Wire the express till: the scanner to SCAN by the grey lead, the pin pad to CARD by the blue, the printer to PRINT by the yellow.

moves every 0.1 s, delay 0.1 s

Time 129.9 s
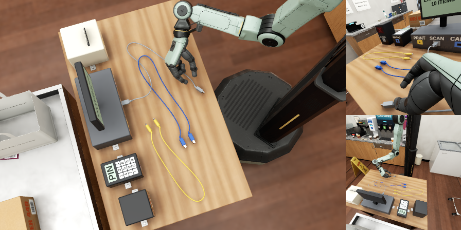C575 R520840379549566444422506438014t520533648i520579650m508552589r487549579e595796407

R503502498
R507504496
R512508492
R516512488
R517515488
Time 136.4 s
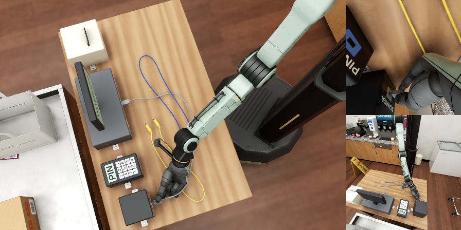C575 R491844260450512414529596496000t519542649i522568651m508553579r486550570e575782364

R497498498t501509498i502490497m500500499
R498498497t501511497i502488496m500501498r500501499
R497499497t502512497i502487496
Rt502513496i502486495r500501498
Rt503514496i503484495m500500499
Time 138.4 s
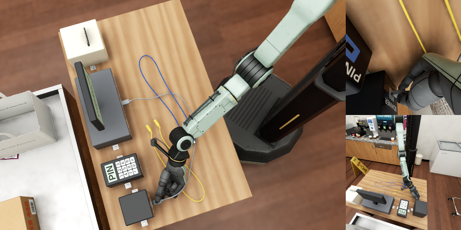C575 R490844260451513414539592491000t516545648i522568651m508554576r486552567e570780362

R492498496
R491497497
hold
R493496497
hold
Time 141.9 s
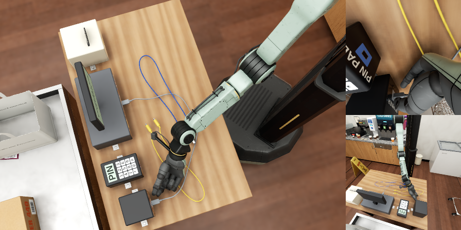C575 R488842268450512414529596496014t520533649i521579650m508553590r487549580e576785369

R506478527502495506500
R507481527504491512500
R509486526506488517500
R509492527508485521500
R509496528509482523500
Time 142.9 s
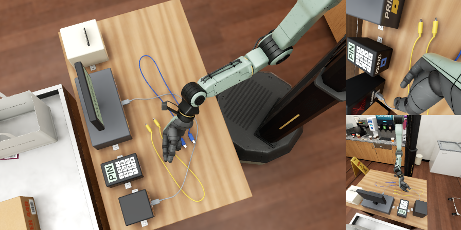C575 R499832298488517402464591520014t520533649i521579650m508553590r487549580e596796390

R510502527510481525500
R510503526509482524500
R510503526509482523500
R510504526509482523500
R510504525509482523500
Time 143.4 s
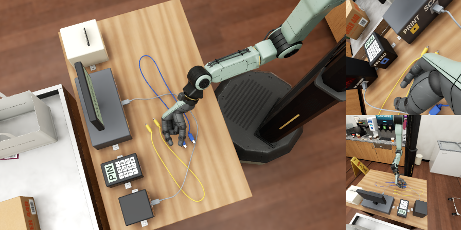C575 R506834313510536407422560515014t520533649i521579650m508553590r487549580e606798397

R510505525509482523500
R511506524509482523500
R511506522508484521500
R509505520507486519500
R507504516506488515500
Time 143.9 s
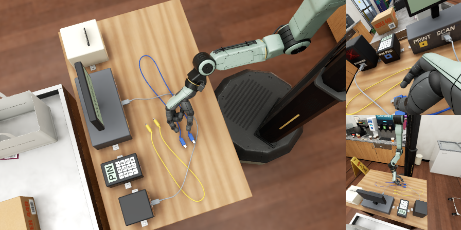C575 R512837327519558421403521492014t520533649i521579650m508553590r487549580e614798401

R505504510504492509500
R503502505502496505500
R501501502
hold
hold
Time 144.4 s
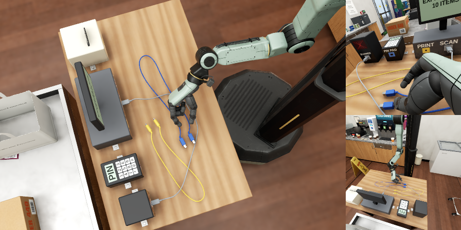C575 R515839333518567428402506481014t520533649i521579650m508553590r487549580e617798401

R502503497
R504505493
R508509487
R510513483
R510516483
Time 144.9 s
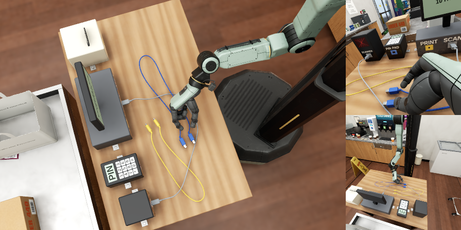C575 R517842329519567428402506480014t520533649i521579650m508553590r487549580e618798402

R509516485
R506516490
R503516495t500501500i500499500
R501512498t500505500i500496500
R500507500i500496500
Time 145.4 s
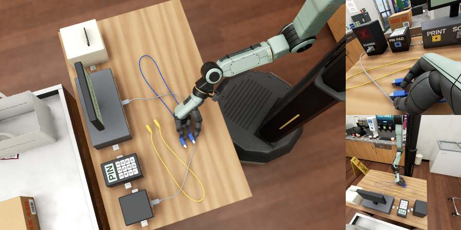C575 R520851323519566428402506480013t520534649i521579650m508553590r487549580e618798402

R500503500t499504500i500496500
Rt499505500i500495500
R500502500t499506499
Rt499507499i501495500
Rt499502499i501495500
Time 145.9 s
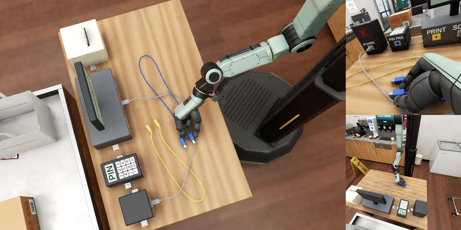C575 R520852323519566427402506481006t521537649i521572650m508553590r487549580e618798402

Ri500495500
R500502500t499507498i501495498m500500499r500500499
Rt499512497i501491497m500500496r500500496
Rt499517496i502488496
Rt499516496m500500496r500500496
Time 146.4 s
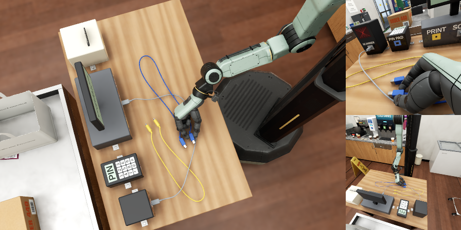C575 R520852323519566428402506481003t522538649i522568650m508553587r487549578e618798402

R499499500m500500496r500500497
R499496499t499516496i502488496m500500496r500500497
R498490498499502498500t499514496i502489496m500500496r500500497
R498485497498504495500t499510497i501492497m500500496r500501497
R496484494496508490500t499508498i501494498m500500496r500501497
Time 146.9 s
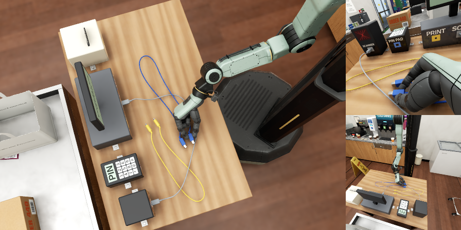C575 R520849322519565427402508483002t520540649i522569650m508553581r487549572e618798402

R492484490494512485500m500501497
R490487487493515481500t500509498i501491498r500501498
R489490486493517479500t501510497i502490497
R488491486492518478500t501511497i502488497m500500499r500501498
R487492487491519477500t501513496i502487495r500501498
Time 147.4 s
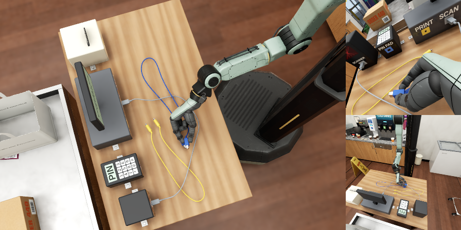C575 R515841315516549414408539505002t520541649i522570651m508554577r486551569e614798401

R485493487491519477500t501514496i502486495m500500499
R485494487491520476500m500500499
R484495487491520475500
R484497488491520475500
R484498489491521475500
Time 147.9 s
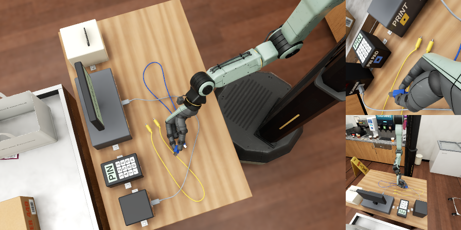C575 R506837308499528404441577523002t520541649i521569650m509554576r486551567e606797396

R484499489491521475500
R485500490491520476500
R486502491491520476500
R486503491491520475500
R487505491491520475500
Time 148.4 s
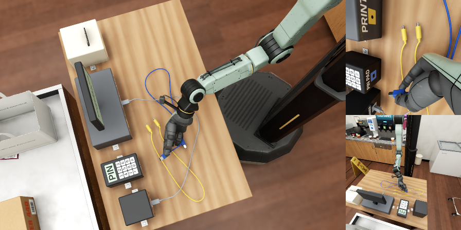C575 R496837303471517406491598520002t520541649i521569650m509554576r486551567e596796391

R487507492492518478500
R487508493494515482500
R487509494495511486500
R489510495497507491500
R490509497499503496500i502487496
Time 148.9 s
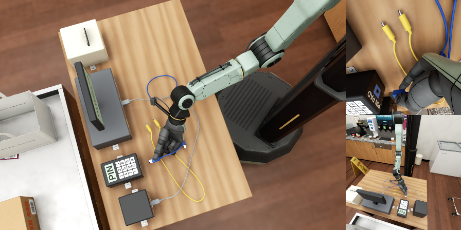C575 R488841299451517414529596503002t520541649i521569650m509554576r486551567e586793385

R493506498t500509497i501491497
R496504499t500507498i501493498
R499501500500500500500m500500501r500500501
R500500500t500508498m500500502r500499502
hold
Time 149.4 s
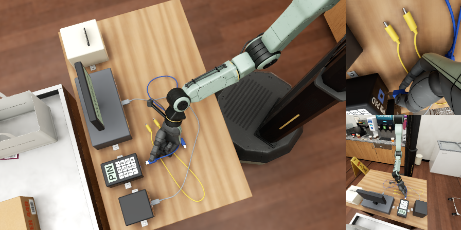C575 R485844298451518415531595502003t520540649i521570651m509554577r486551568e583791384

hold
hold
R497500499498502500500
R494501497497503501500
R493501497497503501500
R493500497497502501500
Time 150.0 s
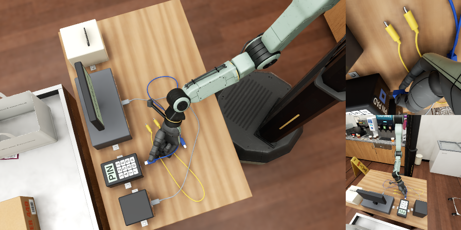C575 R484844298448516416530595499003t519540649i521570651m509554578r486550569e582791383

R494500498
R495500498
R496500499
R496500499
R496499499
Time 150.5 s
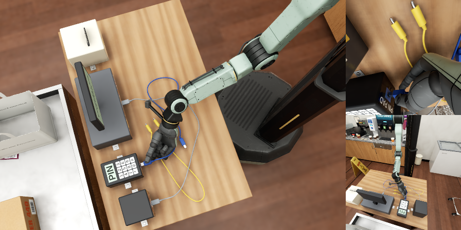C575 R480844296447513416530595496003t519540649i521570651m509554578r486550569e580790382

R497499500
R498499499
R498498497t501509498i501491498
R497499498t501510497i502490497m500500499r500501499
R496500499t501511497i502488496
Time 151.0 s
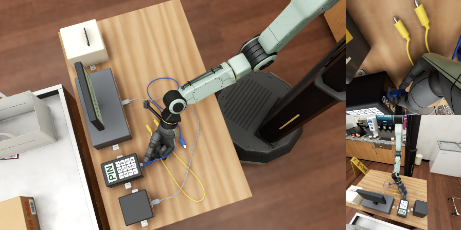C575 R479844296447513416530595496002t519541649i521571651m509554578r486550569e579790382

Rt502513497i502486496m500500498
Rt502514496i502485495r500500499
hold
Rt503514496i503484495
Rt503517494i503481493
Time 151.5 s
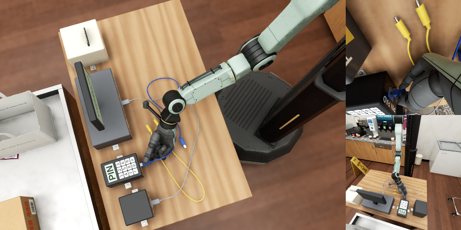C575 R479844296447513416530595496001t518542649i521570651m509554576r486551568e578789381

R496499498499500498500t504526490i505473489m500500501r500500501
R494499497498501496500t505530488i506469486
R492498497498501496500m499500500r500501500
R491498495497501496500m500500499
R491497495497501496500r500500499
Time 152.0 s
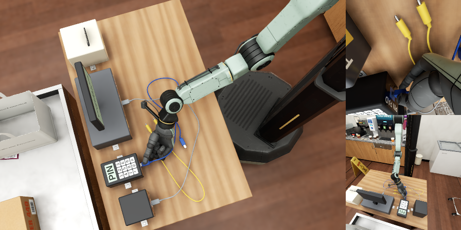C575 R478844295447514416535593494000t516543648i521570651m508554576r486552568e576788381

R490496495497501497500
R488496495497501497500
R487495496497501497500
R486495496
R485496496499501500500
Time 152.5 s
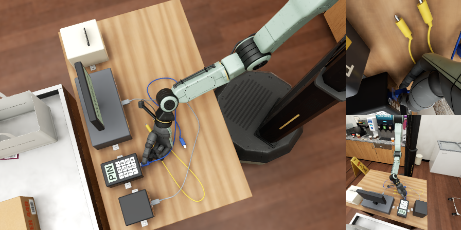C575 R477844295448514416542590489000t514546647i521572651m509554576r486552567e572787380

R486497495
R487497494
R489496494
hold
R489496493
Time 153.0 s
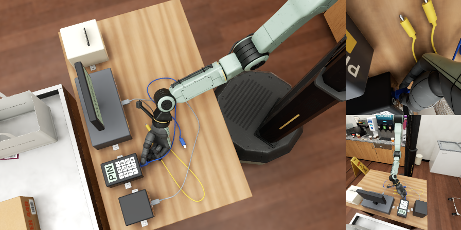C575 R475844295448514416542590489000t512547647i521573651m509554576r486552567e570785380

hold
hold
R494497495503500508500t510521492i506470487m500500501r500500501
R498498497507499514500t509508498i503484494m500500502r500498505
R501500497505499511500t507493501i500500498m499499507r500497509
R503501499t505487502i499506499m499499512r500500508
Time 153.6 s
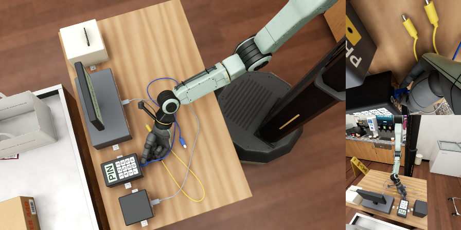C575 R475844295447514416532595496000t515545647i521573651m509554577r487550571e573787380

Rt505487501i499507499r500499507
Rt503489501i499506500m500500506
Rt503491501i500502500
Rm500500501r500500501
R499500500i500499500
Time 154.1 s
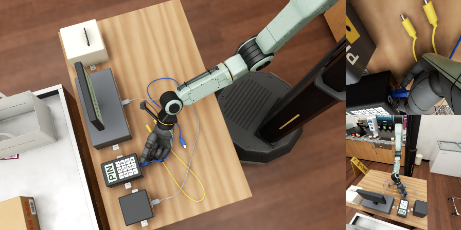C575 R476844295447513416530595496014t519534648i520580650m508553589r487548579e575788380

R499500503r500500501
R499499507
R500497514t503496501
R500495520t503498501
R502490524t500502500
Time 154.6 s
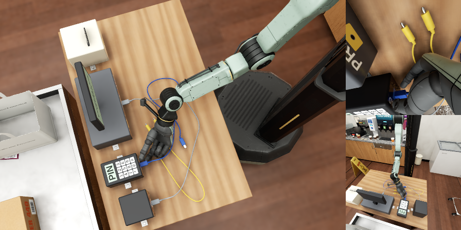C575 R476844299447513416530595496018t521529649i521579650m508553589r487548580e577789382

R503484526501499501500t498504500
R505481525502497504500t498504499
R507480521503494508500
R509484516505490513500
R510490513507486517500
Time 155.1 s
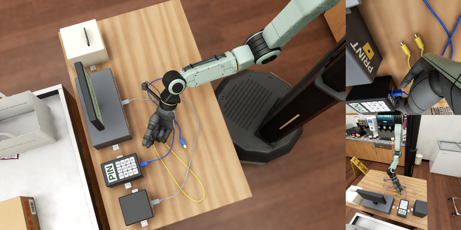C575 R480834312452512413522598502014t520533648i521579650m508553589r487548580e584793389

R511496511508483521500
R511499510509481523500
R511501509509481524500
R511501508509481524500
R511502509510481524500
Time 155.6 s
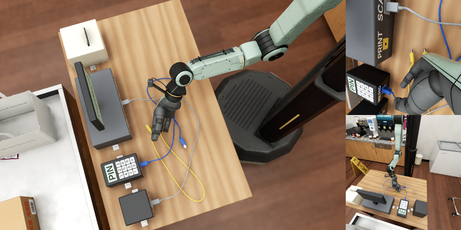C575 R487833317478514404477595519014t520533648i521579650m508553589r487548580e591795393

R511501509510481525500
R511502508509481524500
R512502508509481524500
R512502508510481524500
R512502508510481524500
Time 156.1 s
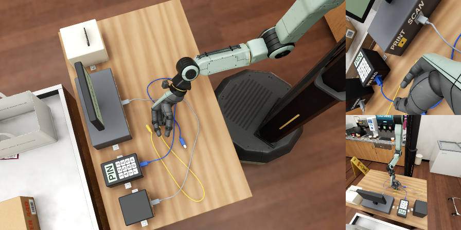C575 R494835322504530405431570519014t520533648i521579650m508553589r487548580e598797396

R512503507510480524500
R513503507510480524500
R513504507509481524500
R513505507509481523500
R512503506508483521500
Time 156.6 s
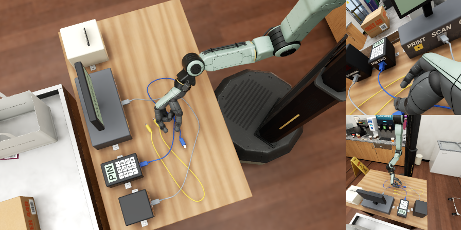C575 R502838326518553417404529498014t520533648i521579650m508553589r487548580e604797398

R510503505507486517500
R507503503505490512500
R504502502503494508500
R502501501501497504500
R501500500
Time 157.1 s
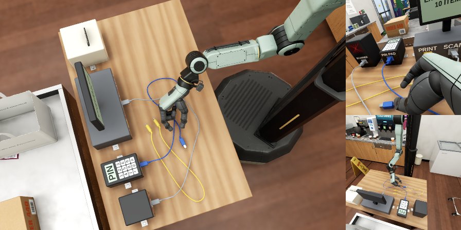C575 R506839329519566428402506480014t520533648i521579650m508553589r487548580e608798399

hold
hold
R502502497
R504505493
R507509487
R510512482
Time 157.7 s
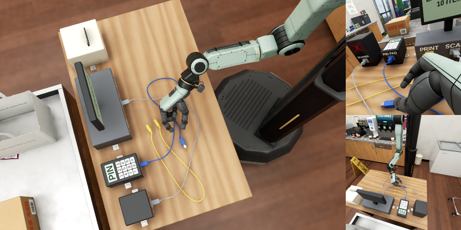C575 R507840327519566428402506480014t520533648i521579650m508553589r487548580e608798399

R510515481
R509516484
R505516490
R502516495
R501512499t499503500i500496500
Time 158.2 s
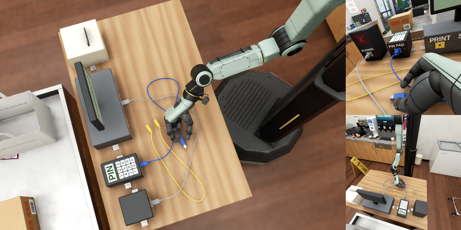C575 R511849318519566428402506480014t520533648i521579650m508553589r487548580e609798399

R501508500
Rt500503500i500496500
Rt500503500i500496500
Rt500503500i500496500
Rt500503500i500496500
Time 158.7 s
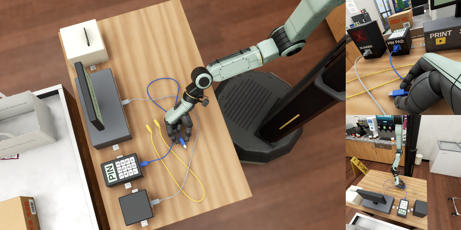C575 R511852318519566427402506480008t519537648i521575650m508553589r487548580e608798398

Rt500503500i500495500
Rt500503500i501495500
Rt500501500i500498499r500500499
Rt500507498i501492497m500500498r500500498
Rt501512497i502487496m500500496r500500496
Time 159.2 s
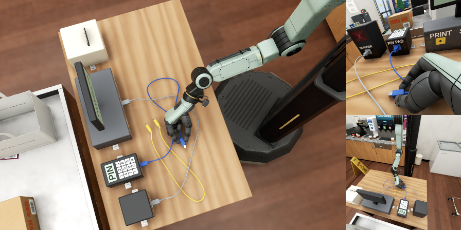C575 R511852318519566427402506480004t519539649i521571651m508553589r487548580e608798398

R500498500t501514496i502486496
R499494501500501499500m500500496r500500496
R496487503499503497500t501511497i502489496m500500496r500500497
R493481506498505494500t500507498i501493498m500500496r500500497
R487478511496509488500t501506499i501494499m500500496r500501497
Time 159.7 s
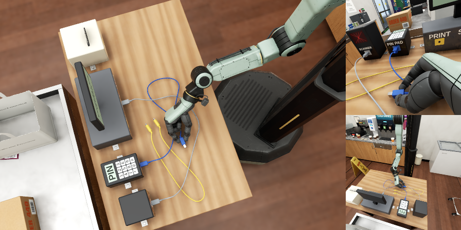C575 R511849319519565427402508482002t520540649i522569650m508553584r487548574e609798399

R481477516494513483500m500500496r500501497
R476479521492517479500t500508498i501493497r500501497
R472481525491519477500t500509498i501491497m500501497r500501497
R471484527490520475500t501511497i502491497
R472487528490520475500t501512497i502489497m500501498r500501498
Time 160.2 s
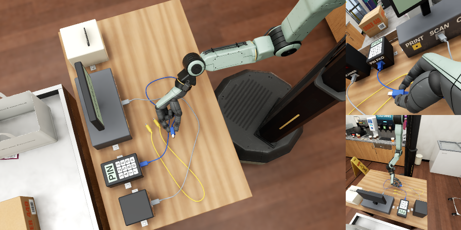C575 R500837328516549414408539504003t519539649i522569650m508553578r487550570e604797398

R473490530491520475500t501513496i502488496r500501499
R473492531491520475500t501513496m500500499r500501499
R474495532491520475500i502487495
R475497534491520475500
R476500535491520475500
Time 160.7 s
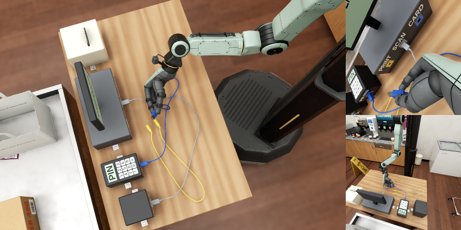C575 R485831345498526403443579522003t519540649i522569650m508554576r487551568e593796399

R477504536491520475500
R478507538491520475500
R479509539491520475500
R481512539492520475500
R483514538492519477500
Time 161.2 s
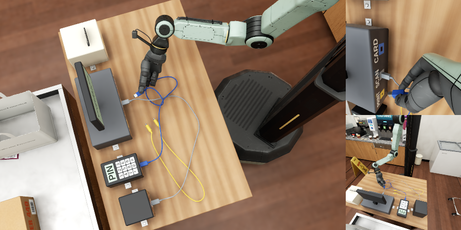C575 R471833366470514406494598517003t519540649i522569650m508554576r487551568e580792404

R484515532493516480500
R484516525494513484500
R486515515497509489500
R488513506499505494500
R491509501
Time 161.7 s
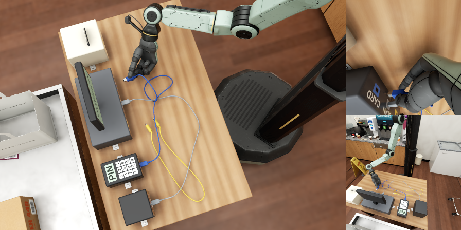C575 R462841382450516415530595500003t519540649i522569650m508554576r487551568e567786411

R495505499
Rt501511497i501490497
R499500500t501508498i501494498
R500500500t501506498i501495498m500500501
Rm500499501r500500501
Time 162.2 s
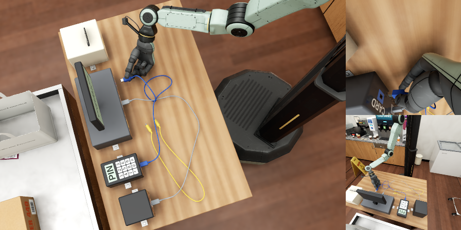C575 R459844382449516415532595499003t520540649i522569650m508554576r487551568e564784411

Rm500499502r500499502
R497500498499499500500
R493501496498497501500
R492501496
R492500497499498501500
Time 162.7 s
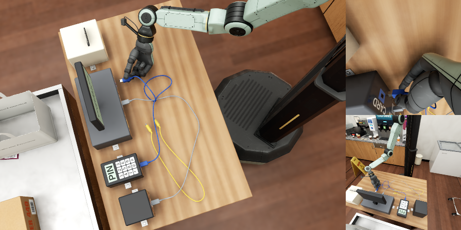C575 R458844381451515414531595499003t520540648i522570650m508553578r487550570e561782412

R494500497
R494500498
R496500499
R496499499
R496500499
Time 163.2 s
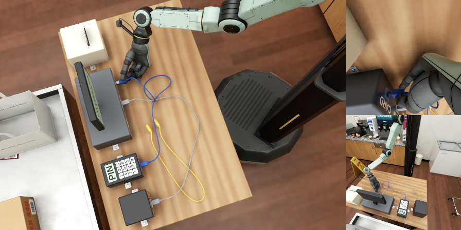C575 R454844380452514413530595498003t520540648i522570650m508553578r487550570e556779412

R497500500
R498499499
R498499498t502507498i501492498
R497499498t502506499i501493499
R496500499t502507499i501491498m500500499r500501499
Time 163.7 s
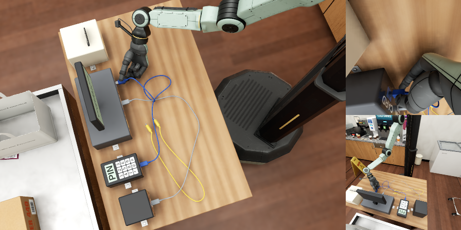C575 R453844379452514413531595498002t519540648i522570650m508553578r487550570e555778412

Rt502508498i501490497
Rt503510497i501489496m500501498r500501498
Rt504511497i502488496
Rt504513497i502487496
R497499499t504516495i503484494
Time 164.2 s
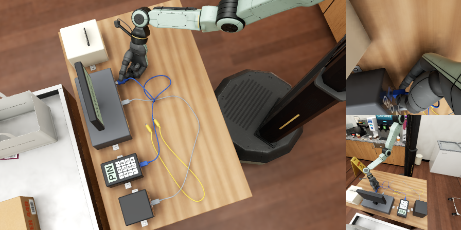C575 R453844379452514413531595498002t518540648i522569650m508554576r487552568e554777412

R496499498500500499500t505524492i504476490m500500501r500500501
R494499497499501497500t505528489i505472487
R492499496498501496500t506528489i505472487m500500499
R491498495498501496500m500500499r500500499
R491497495498501497500i504471487
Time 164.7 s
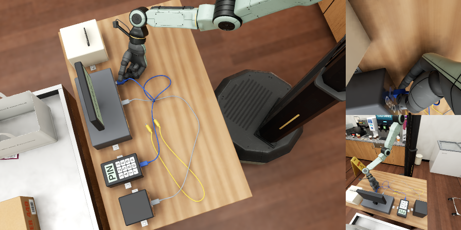C575 R452844379452514413535594496000t517543648i523570650m508554576r486552568e551775412

R490496496498501497500
R488496496498501497500t508525491
R487496497498501497500t506525490
R486496497
R486496497
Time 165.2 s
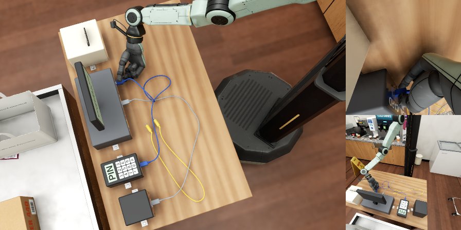C575 R450844379452514413541591492000t515545647i523571651m508554576r487552567e544769414

R489497496
R490496496
R490496495
R489496494
hold
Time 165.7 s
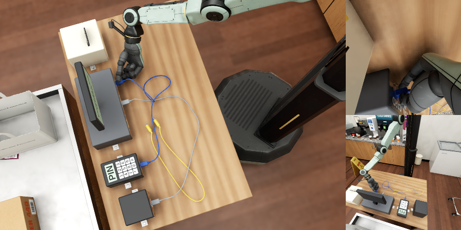C575 R449844379453514413542591492000t512547646i523572651m508554576r487552567e539763415

hold
hold
R492498495502500505500t505511497i501483494
R495498496503499508500t500499500i500499500
R498499497504499508500i501500500
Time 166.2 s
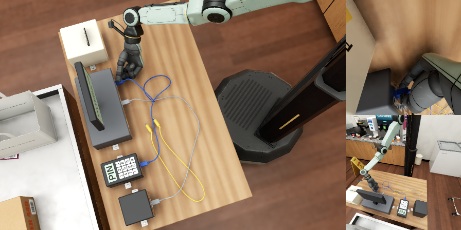C575 R448844379453515413538592494000t511547645i522573651m508554576r487552567e540765414

R501500497503499507500t501499500i501500500
R506501499502500505500t501499500
R508501501i500500499
Rt500496500i499504499m500500501r500500501
Rt504490502i498508499m500499506r500498506
